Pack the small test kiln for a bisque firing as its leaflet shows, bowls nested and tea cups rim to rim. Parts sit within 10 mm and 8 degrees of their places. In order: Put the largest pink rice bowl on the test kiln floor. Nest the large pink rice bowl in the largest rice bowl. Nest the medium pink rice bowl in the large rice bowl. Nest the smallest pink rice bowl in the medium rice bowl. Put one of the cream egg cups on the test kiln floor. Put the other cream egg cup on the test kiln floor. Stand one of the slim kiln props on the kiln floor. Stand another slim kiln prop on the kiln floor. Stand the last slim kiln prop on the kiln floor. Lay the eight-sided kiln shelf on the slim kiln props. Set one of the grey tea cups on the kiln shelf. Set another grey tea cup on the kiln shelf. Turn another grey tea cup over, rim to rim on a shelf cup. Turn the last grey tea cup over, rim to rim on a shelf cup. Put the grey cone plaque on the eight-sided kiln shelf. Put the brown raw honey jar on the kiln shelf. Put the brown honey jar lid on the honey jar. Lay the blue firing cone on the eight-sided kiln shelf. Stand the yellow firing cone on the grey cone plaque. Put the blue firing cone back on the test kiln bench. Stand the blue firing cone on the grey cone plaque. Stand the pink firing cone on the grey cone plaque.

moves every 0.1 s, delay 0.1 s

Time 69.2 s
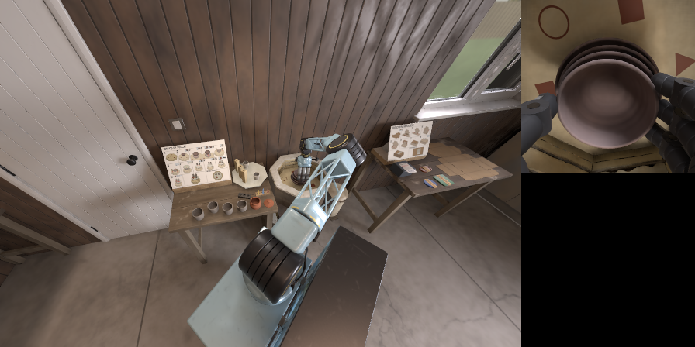C546 R580741483501600500495500400101t500436676i530551678m500560678r470553678e586610386 E448546

hold
Rt500504500i500499500m500497500r500498500
Rt500499500i500499500m500500501r500499500
Ri500501500m500501500r500501500
Rm500501500
Rt500499500i500502500m500501500r500502500
Ri500502500m500502500r500502500
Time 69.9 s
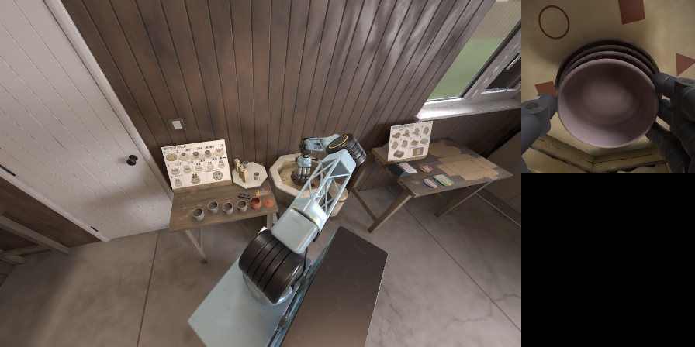C546 R580741484501600500495500400104t500434676i530552678m500561678r470554678e586610386 E448546

Rt500496500i500506500m500505500r500506500
Rt500494500i500512500m500508500r500511500
Rt500491500i500516500m500510500r500514500
Rt500495500
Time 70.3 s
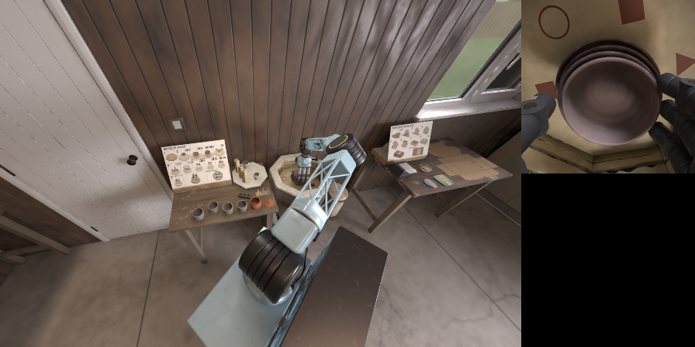C546 R580741484501600500495500400114t500430676i530561678m500567679r470562678e587610386 E448546

Rt500498500
Rt500501500m500500499
hold
Rm500498500
R500495500
R500488500
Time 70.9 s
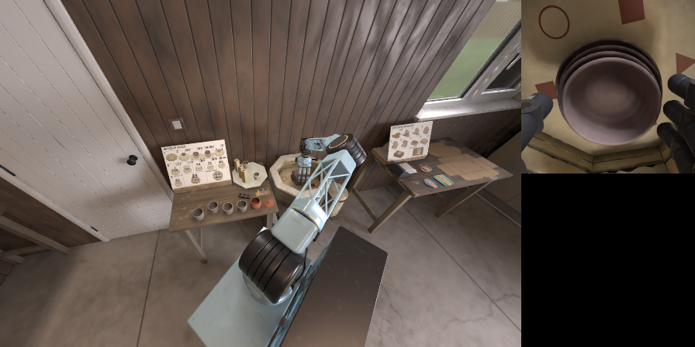C546 R580741484501600500495500400120t500428676i530570678m500571678r470570678e586610386 E448546

R500481500
R500478499
R500482499500499501500
hold
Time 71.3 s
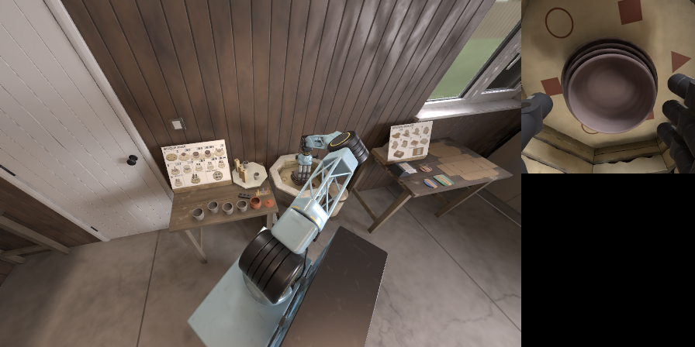C546 R580735484501600500495501400119t500428676i530570678m500570678r470570678e587606385 E448546

R500498500500500500500
hold
hold
R499487500t500503500i500497500m500497500r500497500
